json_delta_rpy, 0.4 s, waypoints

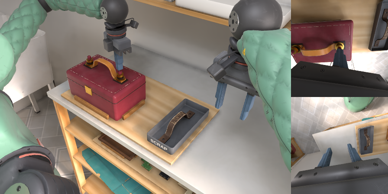R 503 -381 312, 0 0 -100, -16 99 0, 50. L 522 85 199, 0 0 -100, -12 -99 0, 0. Camera 61 -595 708, 51 59 -63, 75 -66 -1

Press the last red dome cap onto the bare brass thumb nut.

{"right": {"position": {"x": 0.1, "y": 0.0, "z": -0.3}}, "left": {"position": {"x": -2.2, "y": 0.3, "z": 25.0}, "rotation": {"roll": 0.1, "pitch": 0.0, "yaw": 0.0}, "grip": 0.36}}
